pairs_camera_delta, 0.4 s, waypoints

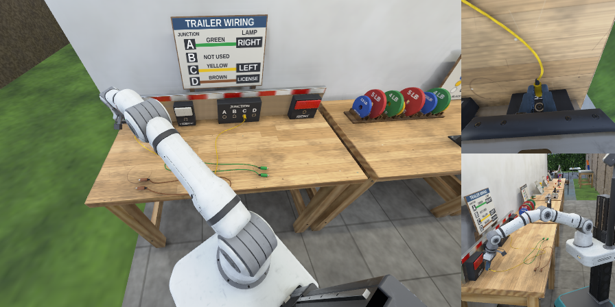R -484 -135 915, -3 41 91, -100 7 -6, 13. Base. Head -37 49. Camera 656, 0 -66 -75

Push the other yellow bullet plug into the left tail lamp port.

position x=+0 y=-12 z=+9 rotation rx=-0.5 ry=-0.4 rz=+0.3 grip=-13 | base forward=+0 left=+0 turn_left=+0.0
